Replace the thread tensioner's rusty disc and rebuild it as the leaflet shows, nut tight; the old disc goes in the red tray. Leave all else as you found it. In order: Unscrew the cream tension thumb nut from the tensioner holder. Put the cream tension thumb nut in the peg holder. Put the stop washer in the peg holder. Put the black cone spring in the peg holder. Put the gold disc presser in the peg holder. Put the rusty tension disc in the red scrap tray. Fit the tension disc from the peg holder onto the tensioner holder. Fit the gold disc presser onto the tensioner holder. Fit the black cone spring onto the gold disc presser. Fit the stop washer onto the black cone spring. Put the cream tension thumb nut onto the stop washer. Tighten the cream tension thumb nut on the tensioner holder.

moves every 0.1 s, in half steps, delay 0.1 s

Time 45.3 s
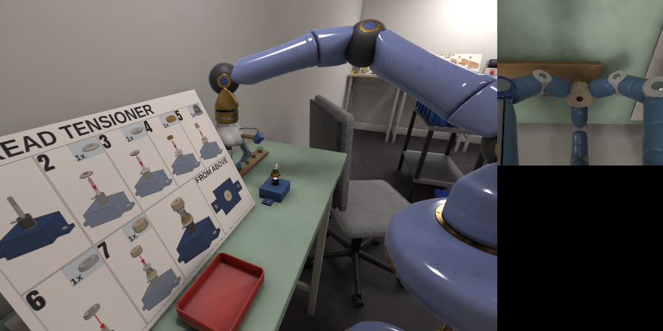C526 R491583407500600500416500445021t500481631i516509632m484508631e569502403

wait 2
Rt500501499i498499499m502499499
R502498499t500499500i499500500m501500500
Ri501500500m499500500
R500498500t500498500i502501500m498501500
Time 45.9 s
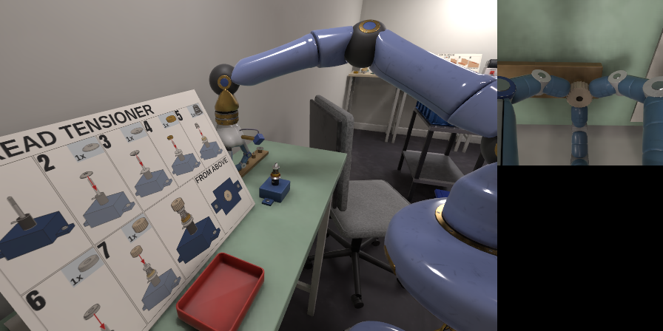C526 R491583407500600500416500445023t500480631i516510632m484509632e569502403

Rt500498500i502501500
R500496500t500497500i503502500m497502500
R500480500
R502464499t500498501m498502501
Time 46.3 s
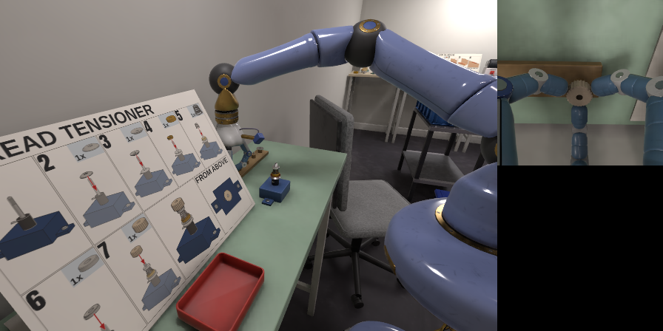C526 R491582407501600500416500445028t500477631i519511632m481510632e569502403

R507454496i502501501e512482497
R516448492m499501501
R535446480
R555448467m499501500
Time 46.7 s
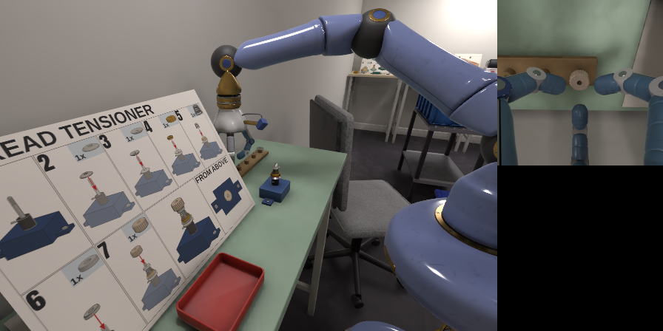C526 R493571406500600500416500445032t500476632i521512633m480511633e572497402

R568458458
R573472455e565450493
R578484454e565458493
R576494455e562460488
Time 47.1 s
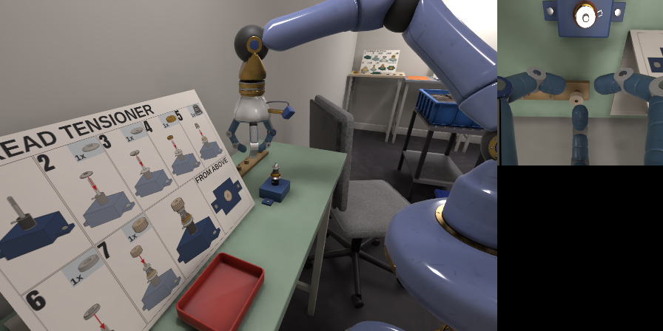C526 R508563396500600501416500445033t500476632i521512633m479512633e585484400

R560506463e544472490
R540518474e527488497
R522528486
R507532496
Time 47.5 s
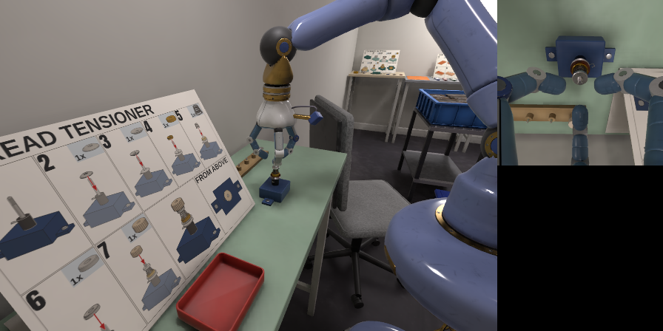C526 R520566389500600501416500445033t500476632i521512633m479512633e596477398

R500524500
R500514500
hold
hold
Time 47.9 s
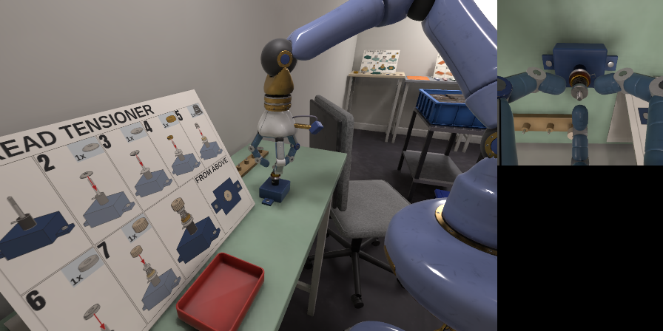C526 R520570389500600500416500445033t500476632i521512633m479512633e595479399

R500500500
hold
Rt500503500i497498500m502499500
Rt500509500i493496500m507496500
R501498502t500512500i489494500m510494500
Rt500502500i498499499m503498500
Rt500501499i496498498m503498498
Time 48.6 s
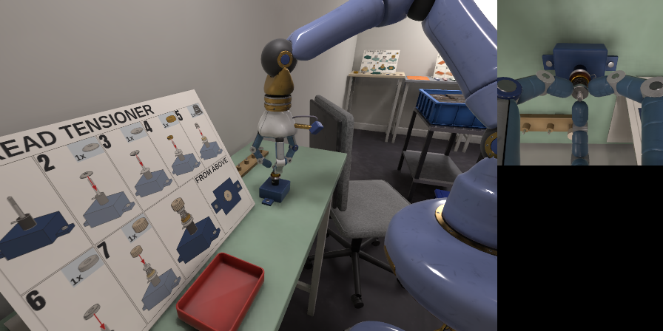C526 R520570389500600500416500445016t500485632i514508633m486508633e595479399

Rt500502498i495497497m504497497
Ri494496497m506497497
Rt500500501i500500501m500500501
hold
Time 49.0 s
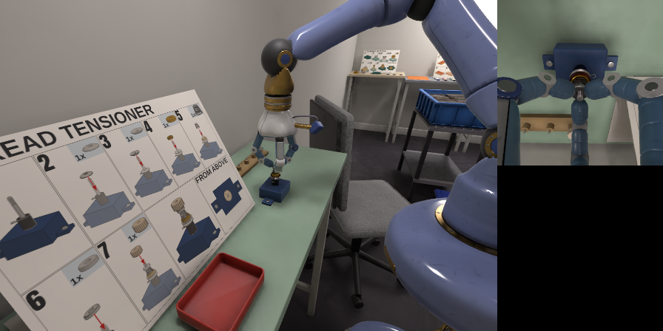C526 R520570389500600500416500445013t500485632i512507632m487507631e595479399

Rt500502499i497498498m503499498
hold
Rm503498498
Ri496498498m504498498
Rt500503499
Ri495497498
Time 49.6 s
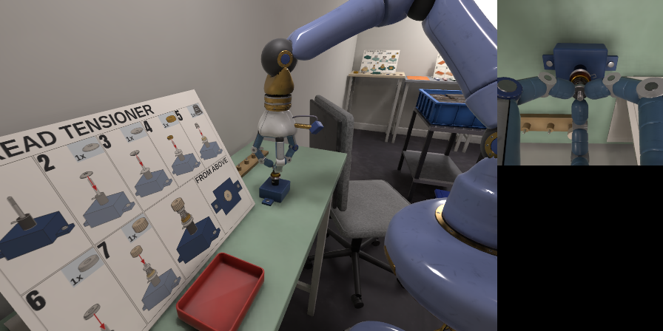C526 R520570389500600500416500445013t500485632i512507632m487507632e595479399

hold
Ri495497497
Rt500503498m505497497
Ri494497496
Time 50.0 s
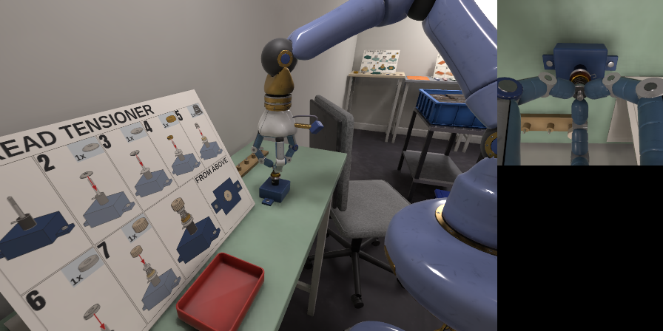C526 R520570389500600500416500445013t500485632i512507632m487507632e595479399

Rm506497497
hold
R500500500t500504498i494496496m506497496
R500494500
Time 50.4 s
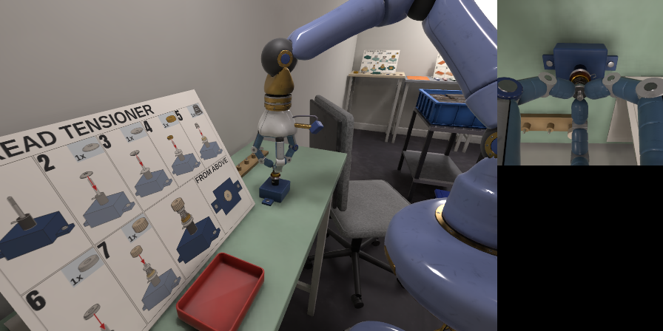C526 R520570389500600500416500445012t500485632i512507632m487507632e595479399

R500486500
R500482500
R500482500
R500480500
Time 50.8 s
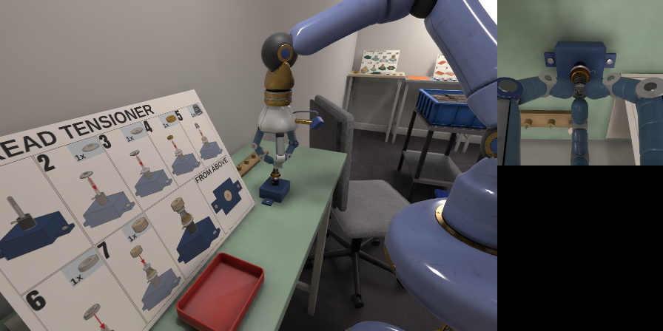C526 R520567389500600500416500445012t500485632i512507632m487507632e596478398

R498480501
R494480506
R488482515
R475486528
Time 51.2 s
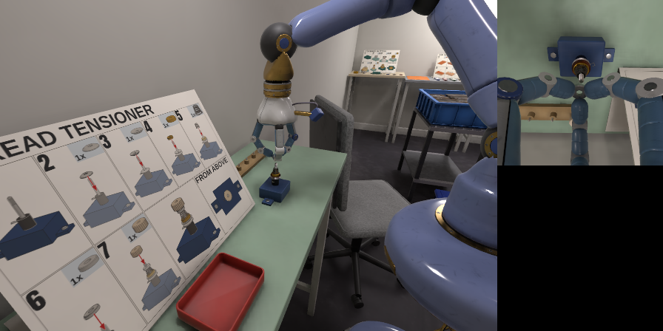C526 R520563390500600500416500445012t500485632i512507632m487507632e596477397

R465496542e474526519
R452506558e463538524
R443518570e451548524
R440528573e448554522
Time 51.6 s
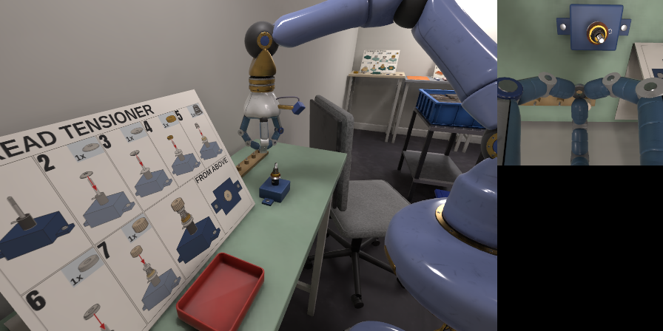C526 R511562401501600499416500445012t500485632i512507632m487507632e591482401

R442536572
R451546561
R461550550
R475542531
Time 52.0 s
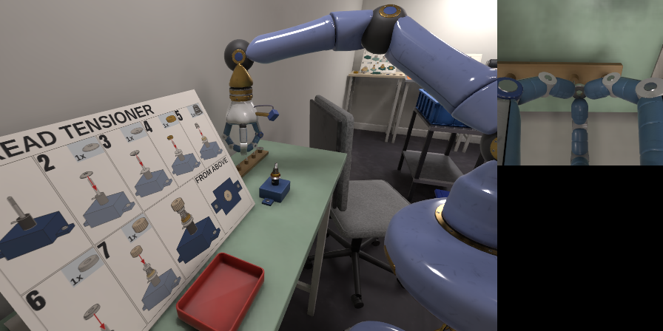C526 R499572416501600499416500445012t500485632i512507632m487507632e579495405

R487528513
R496518505
R498510501
hold
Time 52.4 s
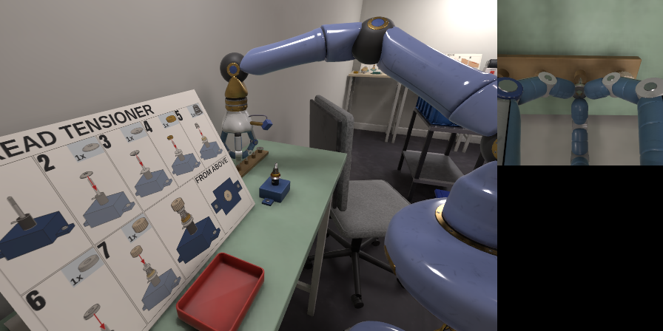C526 R497577419501600500416500445012t500485632i512507632m487507632e575500406

R500500500
hold
hold
R499504498
R501510497
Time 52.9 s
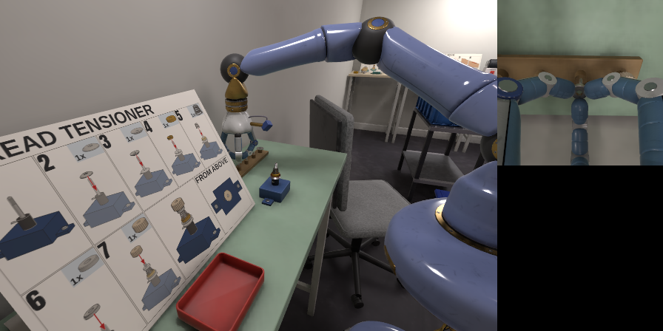C526 R497578419500600500416500445012t500485632i512507632m487507632e575500406

R501516497
R502518499
R500518500
R500514500
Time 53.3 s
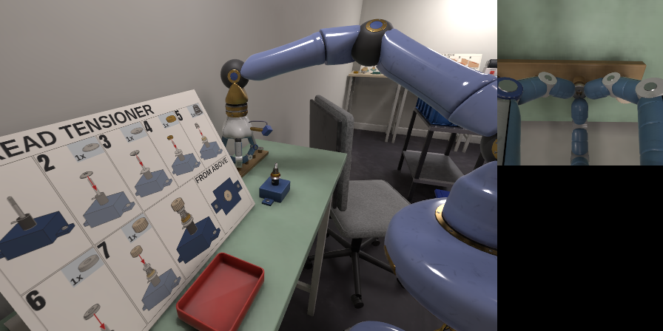C526 R497581418501600500416500445012t500485632i512507632m487507632e574501406

hold
hold
R500500500
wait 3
R500498500t500502499i497498498m503499498
Rt500500499i499500500m501500500
R500498500t500499500i501501500m499501500
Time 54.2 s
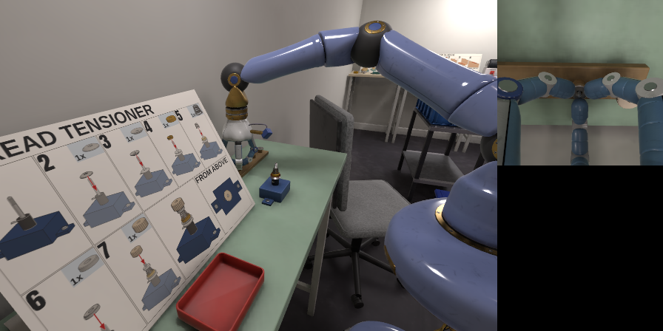C526 R497583418500600500416500445012t500485632i512507632m487507632e574502407

R500498500t500498500i502501500m498501500
Rt500497500i503501500m497501500
R500496500t500494500i507504500m494503500
R500482500e503498501
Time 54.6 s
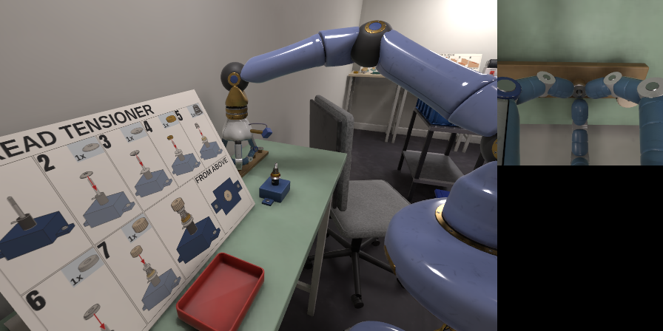C526 R497583418500600500416500445016t500483632i513508632m486508632e574502407

R501464497e506490498
R507452493e510478493
R513446484e518468491
R529446464e531454489
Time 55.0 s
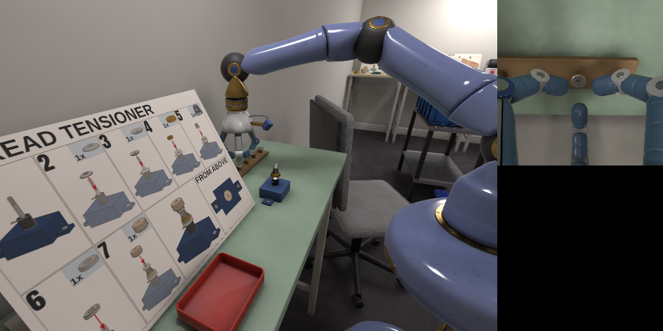C526 R497576418500600500416500445027t500479632i519511632m481510632e576499406

R546448446e546444487
R556458435e552444485
R558472428e553448482
R562486426e551452479
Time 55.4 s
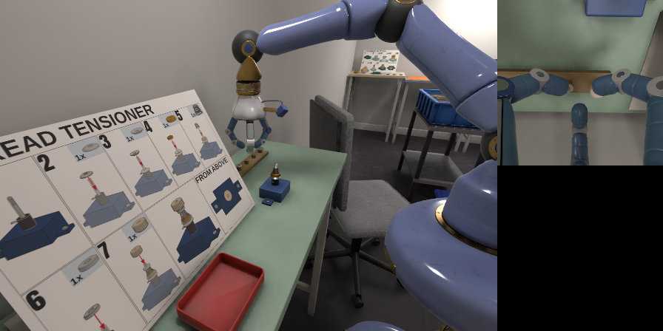C526 R506565407500600501416500445028t500478632i519511632m481510632e585487403

R560496427e546458479
R548506442e532472484
R533518459e519486492
R517530479e504502502
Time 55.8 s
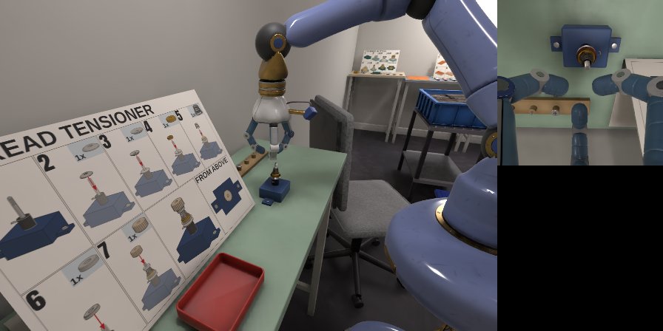C526 R519564391500600501416500445028t500478632i519511632m481510632e596477398

R506534494e494510509
R500532500e490512511
R500526500e493510507
R502516499e495506503
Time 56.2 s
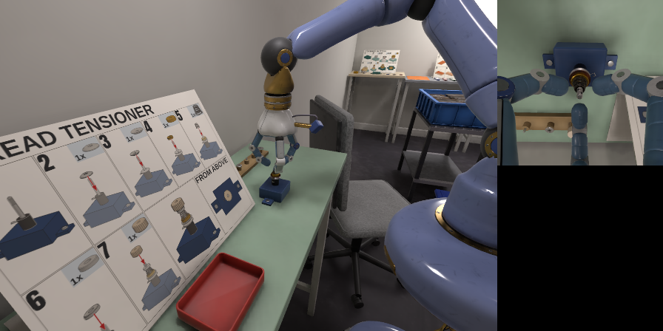C526 R520570389500600500416500445028t500478632i519511632m481510632e595479399

R502510499e497504502
hold
hold
hold
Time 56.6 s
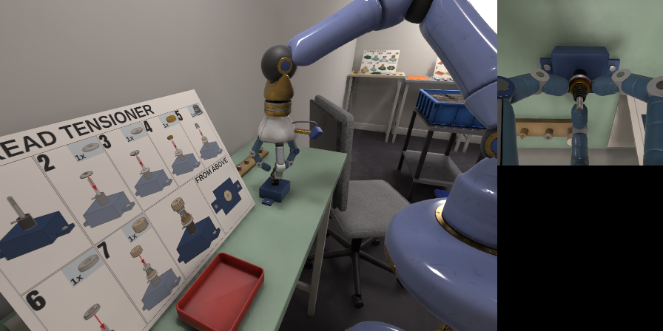C526 R520573389501600500416500445028t500478632i519511632m481510632e594480400

Rt500505500i496497500m505498500
Ri491495500m509495500
Rt500505500
Rt500504500i496498500m504498500
Ri497498500m502499500
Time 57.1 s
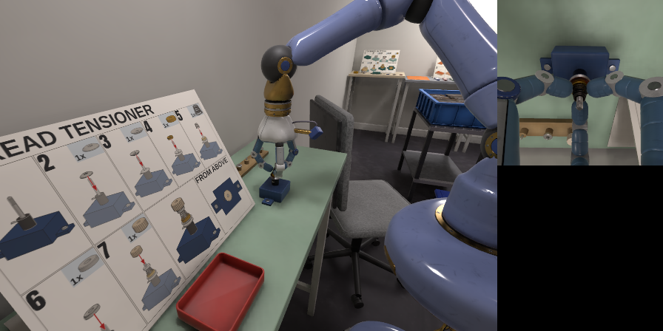C526 R520573389500600500416500445015t500483632i513507633m488507632e594480400

Rt500503500i500499500m500501500
Rt500499500i499499499m501500499
Rt500501498i496498497m504498497
Rt500503497i493497495m507496495
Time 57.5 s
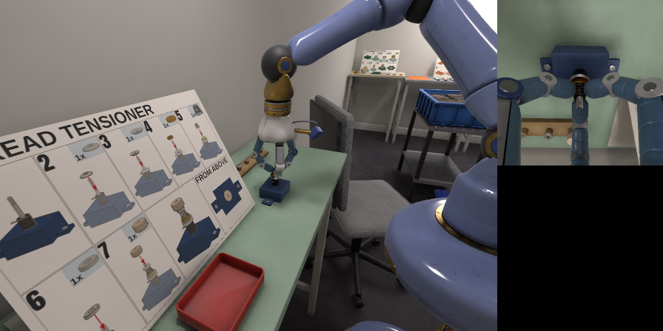C526 R520573389500600500416500445012t500486633i512507633m488507633e594480400

hold
Ri493497496m507496496
hold
hold
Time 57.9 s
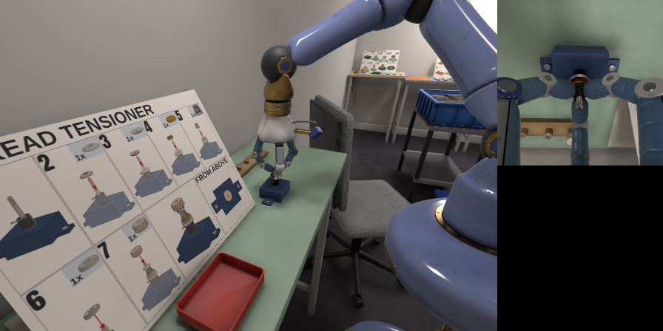C526 R520573389500600500416500445011t500485632i511506632m489506632e594480400

R500492500
R500482500
R500478500
R500478500
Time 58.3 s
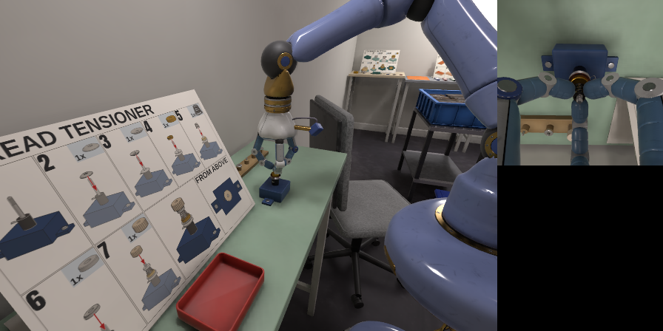C526 R520570389500600500416500445011t500485632i511506632m489506632e595479399

R500478500
R500478500
R500478500
R498478501
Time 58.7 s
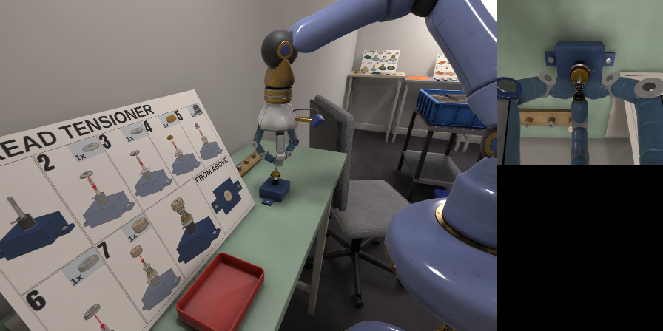C526 R520566389500600500416500445011t500485632i511506632m489506632e596477398

R495480508
R492482517
R486486530
R481494544e488520518
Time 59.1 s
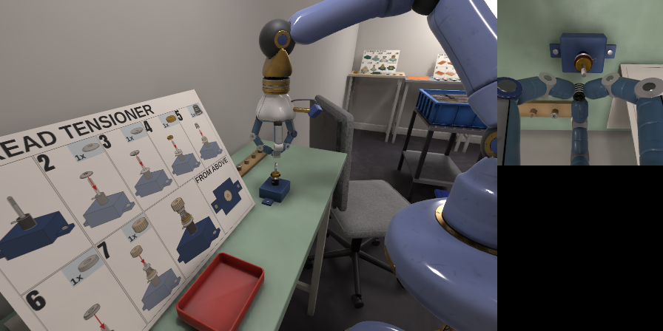C526 R519561392500600500416500445011t500485632i511506632m489506632e597477397

R470502560e480532525
R465508575e473538525
R463516582e469542525
R463522582e466544525
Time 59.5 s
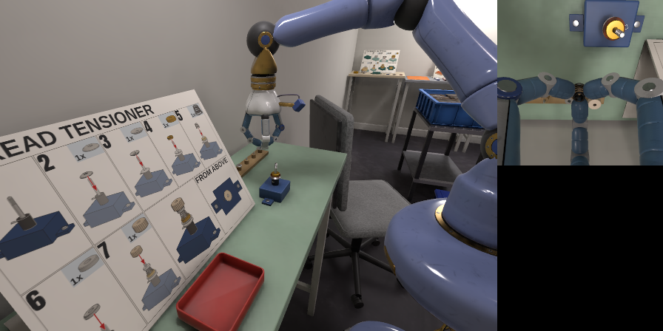C526 R513562406501600499416500445011t500485632i511506632m489506632e592483402

R463530582e464548521
R465536578e462550518
R469542566e467548515
R478542550e473542513
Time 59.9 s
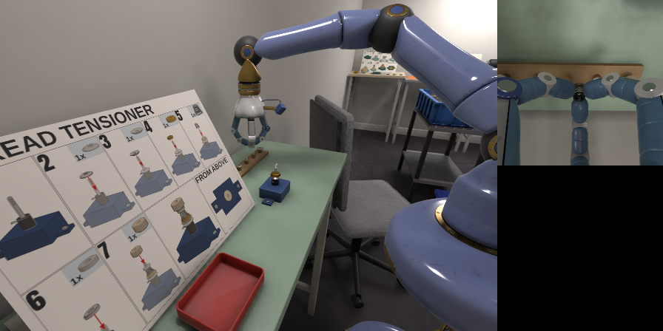C526 R505569424501600499416500445011t500485632i511506632m489506632e583494407

R486534530
R493526514
R498516504
R501508502
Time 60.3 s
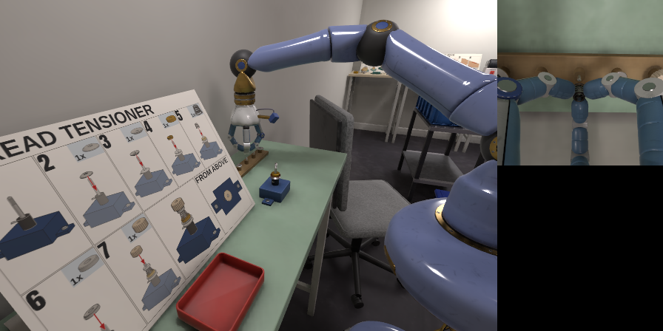C526 R502576430501600499416500445011t500485632i511506632m489506632e579502409

hold
R500500500m507495495
hold
hold
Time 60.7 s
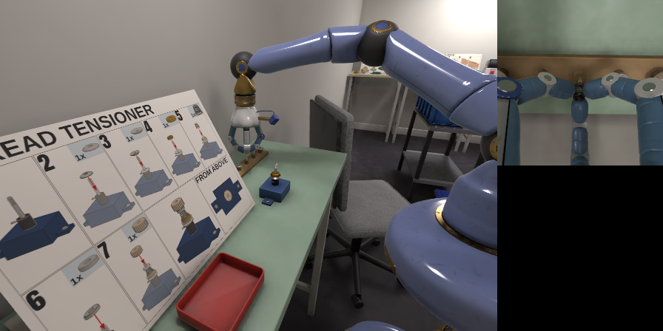C526 R502577430501600500416500445011t500485632i511506632m489506632e579502409

R499504498
R501510497
R501516497
R500518500
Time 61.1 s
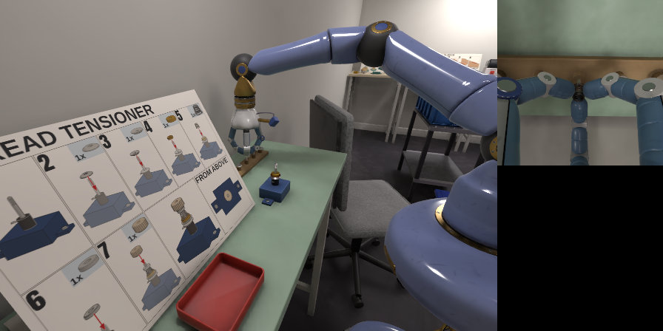C526 R502579429500600500416500445011t500485632i511506632m489506632e579502410

R500518500
R500514500
R500508500
hold
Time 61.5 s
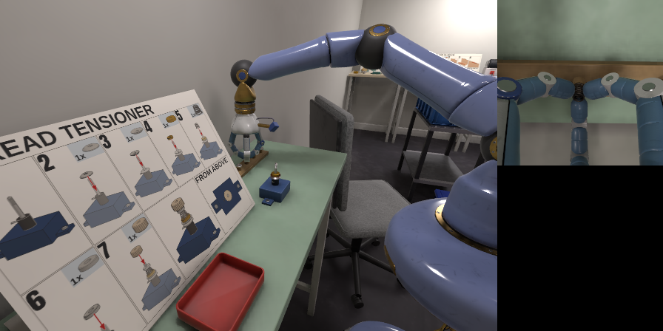C526 R502582429500600500416500445011t500485632i511506632m488506632e579504410

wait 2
R500498500t500502499i497499498m504498497
Rt500501500i499500500m501500500
R500498500t500499500i501501500m499500500
Rt500498500i502501500m498501500
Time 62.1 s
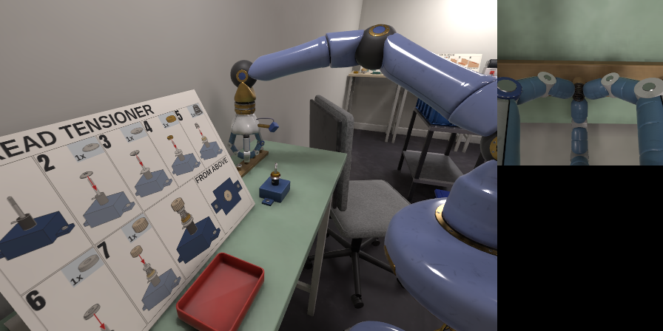C526 R502582429500600500416500445011t500485632i511506633m489506633e579504410

R502498499t500497500i503501500m497501500
R502494499t500497500i503501500m497502500
R500480500t500493500i508505500m493505500
R500466500t500495500
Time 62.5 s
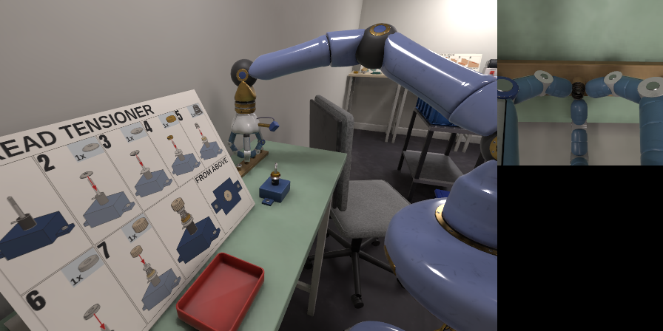C526 R502581429500600500416500445018t500481632i514508633m485507633e579503410

R503456493
R509450480
R517448460m499501500e525462491
R527454442e533456488
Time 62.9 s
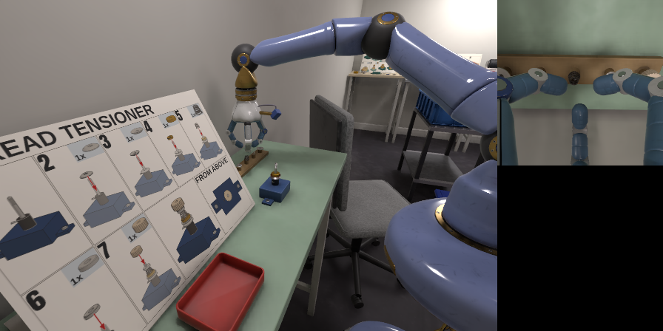C526 R504571426500600500416500445030t500477632i520512633m480511633e581498408

R533464430e537452483
R535472422e537454480
R537480421e535456480
R539488420e532460479
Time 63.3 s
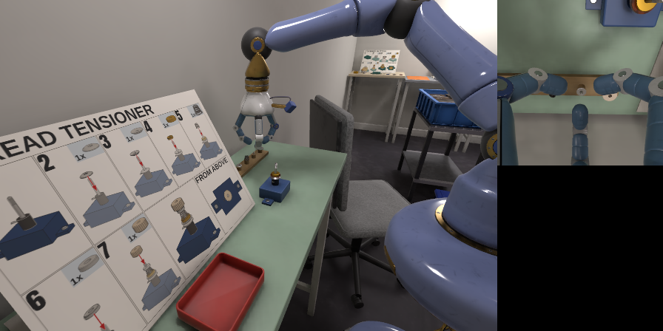C526 R511563410500600501416500445031t500477632i520512633m480512633e589487404

R537496418e528464477
R535502422e522470479
R527510439e515482486
R520518458e506492494
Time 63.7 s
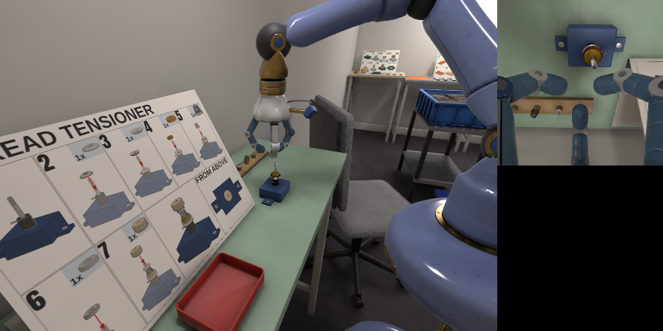C526 R519564392500600501416501445031t500477632i520512633m480512633e596478398

R509530477e497504502
R503538493e489512509
R500538500e489514512
R501532502e492512510
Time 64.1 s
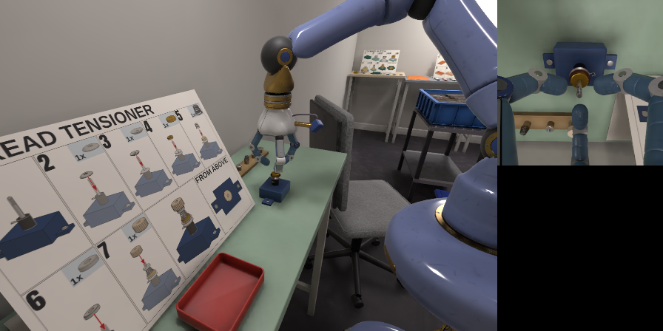C526 R520570389501600500416501445031t500477632i520512633m480512633e595479399

R500522500
R500512500
hold
hold
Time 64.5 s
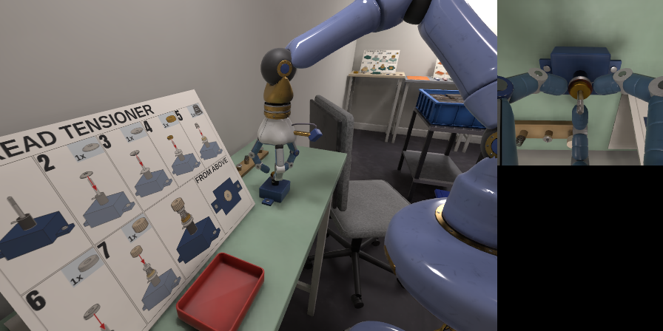C526 R520574389501600500416500445031t500477632i520512633m480512633e594480400

R500500500
hold
Rt500503500i498499500m502499500
Rt500508500i493496500m507496500
Rt500501500i499499499m501499499
Rt500502499i496498498m504498498
Rt500502500i497498500m503498500
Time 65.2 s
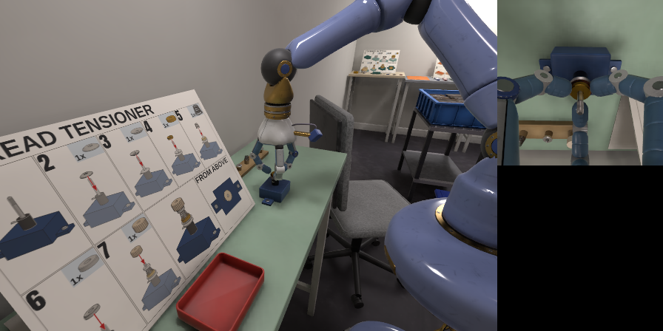C526 R520575389500600500416500445022t500482632i517510633m484509633e594480400

hold
Rt500503501i497498501m503498501
Rt500504500i497498500m503498500
Rt500501499i498499498m502499498
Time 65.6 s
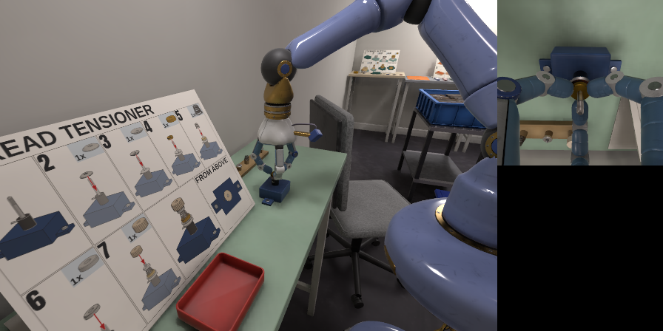C526 R520574389500600500416500445017t500484632i514508633m486508633e594480400

Rt500502498i496498497m504498497
hold
Ri496498497m504498497
Rt500503498i495497497m505497497
Ri494497496m506497496
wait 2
R500490500
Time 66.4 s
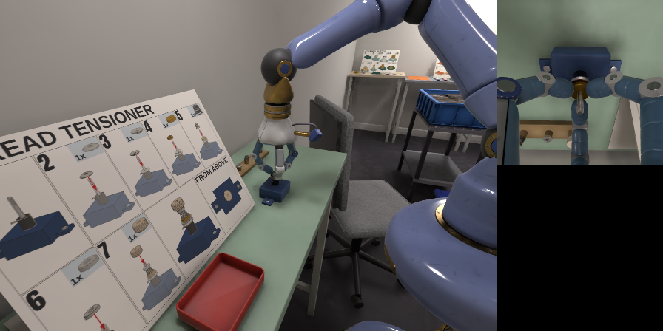C526 R520574389500600500416500445015t500484632i514508632m487507632e594480400

R500480500t500504497
R500478500
R500480500
R500478500
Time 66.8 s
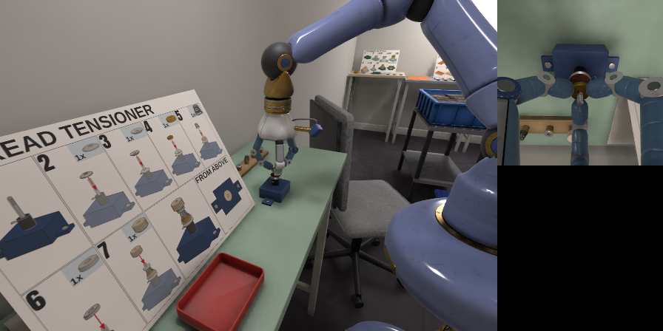C526 R520571389500600500416500445015t500484632i514508632m487507632e595479399

R500480500
R500488500
R500496500
hold
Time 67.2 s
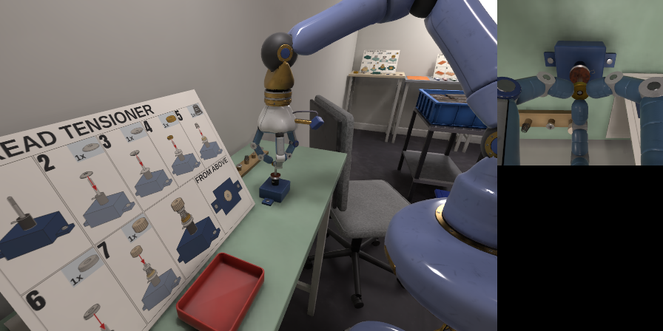C526 R520567389500600500416500445015t500484632i514508632m487507632e596478398

hold
R500494500
R500486500
R500482500
R498482501
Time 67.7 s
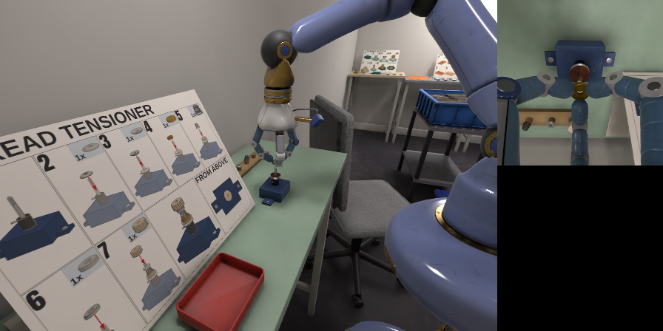C526 R520566389500600500416500445015t500484632i514508632m487507632e596477398

R498482508
R496482519e503506508
R490488540e500514514
R486494559e495520518
